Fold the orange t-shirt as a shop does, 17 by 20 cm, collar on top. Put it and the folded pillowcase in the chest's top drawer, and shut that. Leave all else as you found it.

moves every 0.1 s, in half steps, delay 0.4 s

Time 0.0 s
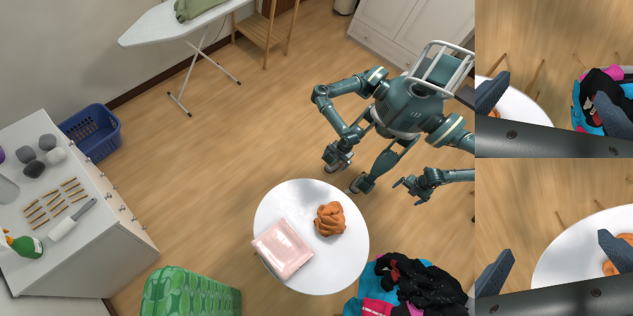C562 R636820413500600500569500428110e614772485 L713814366500600501569500427110e785740366

hold
R500496500 L500496500
R500484500e500484500 L500484500e500484500
R500470500e500468500 L500470500e500468500
R500456500e500458500 L500458500e500458500
R500448500e500454500 L500448500e502456502
R500448500e500452500 L500448500e502456502
R500454500e500456500 L500454500e500456500
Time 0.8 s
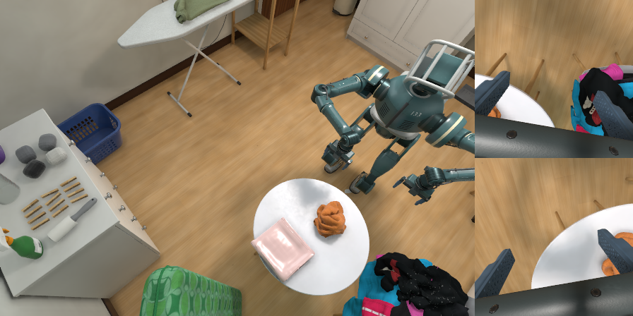C562 R636819413500600501569500428110e614771485 L713813366500600501569500427110e785739366

R500458500e500458500 L500458500e500456500
R500460500e500458500 L500458500e500456500
R500458500e500458500 L500458500e500456500
R500458500e500458500 L500460500e500458500
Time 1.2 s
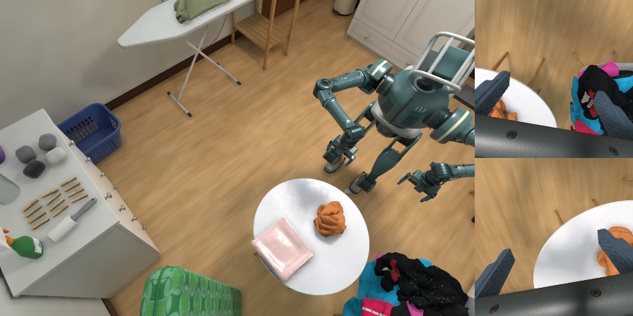C562 R636807413500600500569500428110e614761485 L713801366500600501569500427110e786730367

R500460500e500458500 L500460500e500460500
R500462500e500460500 L500460500e500460500
R500466500e500464500 L500466500e500460498
R500480500e500472500 L500480500e497470496
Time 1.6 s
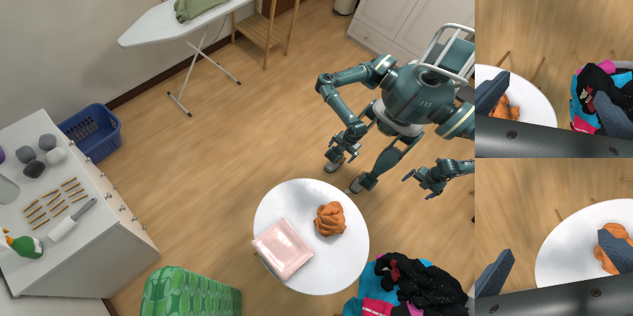C562 R636798413500600500569500428110e614752485 L712792366500600501569500427110e786720367

hold
hold
hold
R500496500
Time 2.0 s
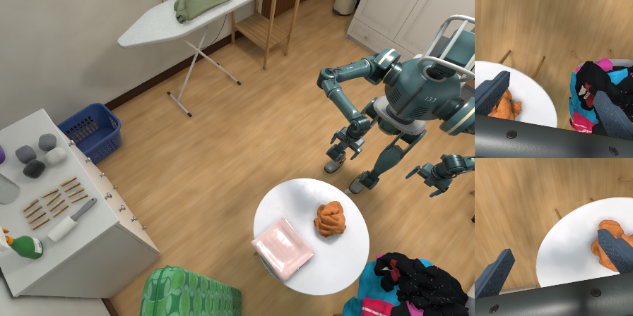C562 R636790413500600500569500428110e614744485 L713784366500600501569500427110e785712367

hold
B502501500
B510504500
B523508500
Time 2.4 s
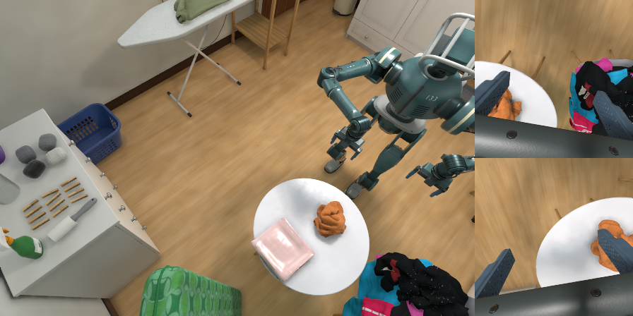C562 R636790413500600501569500428110e614742485 L713784366500600501569500427110e785710366

B536513500
B546517500
B553521500
B558522500
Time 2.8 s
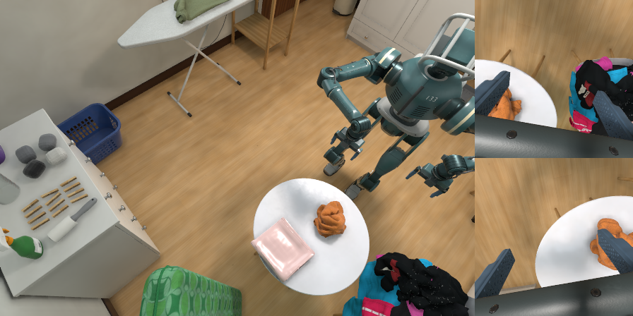C562 R636790412500600500569500428110e613742483 L712784365500600500569500427110e785710365

B560523500
B559522500
B554520500
B547517500
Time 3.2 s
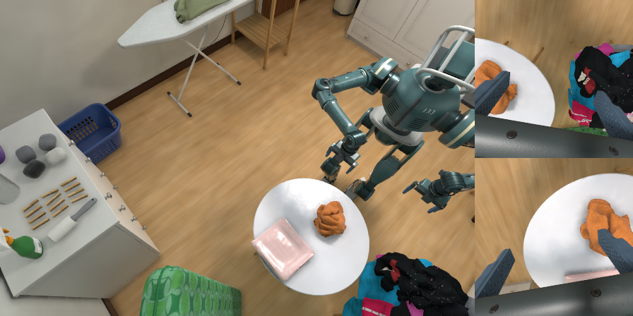C562 R626790391500600500569500428110e605742466 L702784344500600501569500427110e776710347

B538514499
B526510499
B513505500
hold
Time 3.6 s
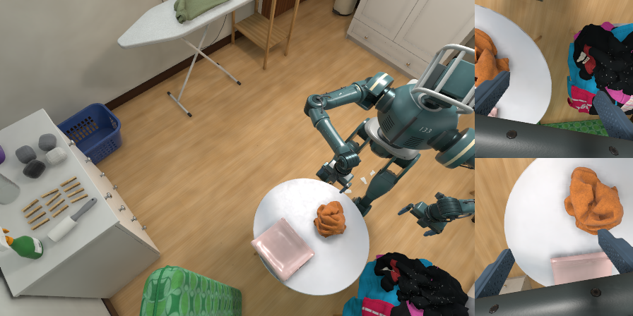C562 R614790367500600501569500428110e593742442 L690784321500600501569500427110e765710324

hold
hold
hold
hold
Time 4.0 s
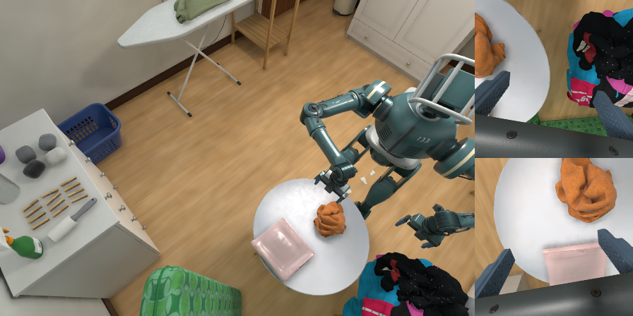C562 R609790358501600501569500428110e587742430 L686784311500600501569500427110e759710312

hold
R513512504500500500497
R528528510500500500492
R545544517
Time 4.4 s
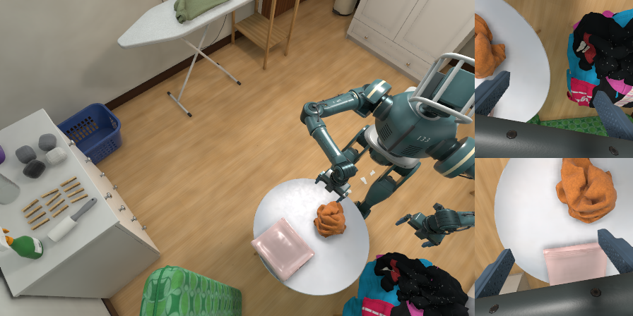C562 R610790359500600500569500428110e588742431 L686784312500600501569500427110e759710312

R556554521500500500494
R562560522
R562562522498500500494
R562562522
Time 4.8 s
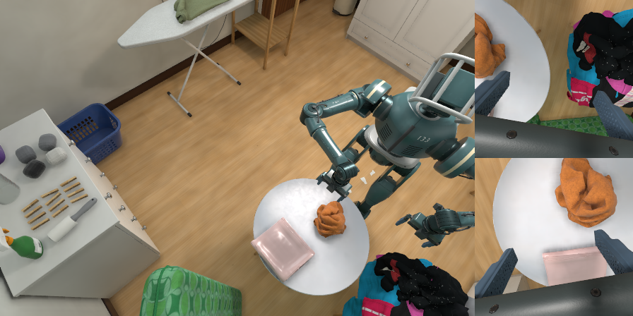C562 R613794360500600500569500428102e587743431 L686784312500600501569500427110e759710312

R562562522500500500493
R558564519
R552568518500500500493
R545574517
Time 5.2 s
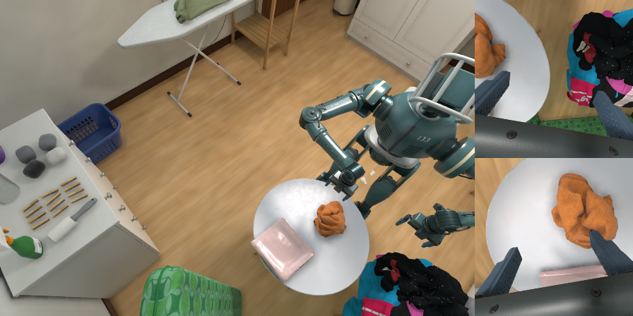C562 R626807365500600500569500428090e588749430 L686784312500600501569500427110e759710312

R541576516500500498496
R533562513
R524544508
R513524504
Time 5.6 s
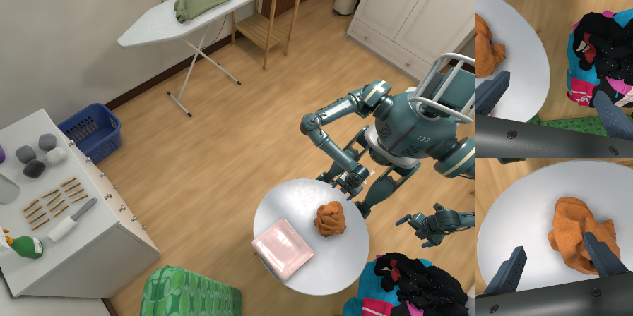C562 R638821369499600500569501428076e590757427 L686784312500600501569500427110e759710312

hold
hold
hold
R500510500
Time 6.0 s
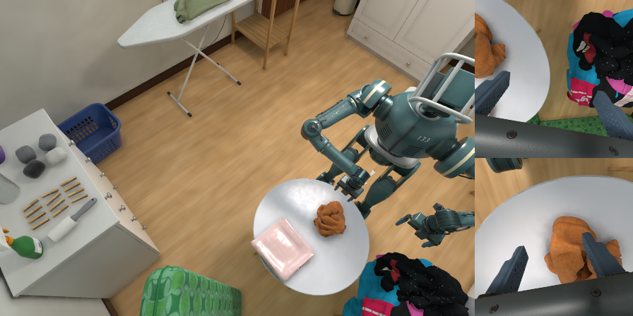C562 R644833371500600500569500428072e592765425 L686784312500600501569500427110e759710312

R502524498500500500497
R503542495
R503552493
R503556493
R503556493
